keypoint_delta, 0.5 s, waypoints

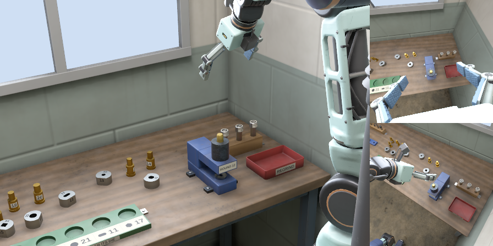R 92 451 1295, -19 82 55, 83 -16 53, 138. Base. Camera 862, -2 43 90, 100 4 0

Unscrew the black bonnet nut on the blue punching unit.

R500499499 B545494499
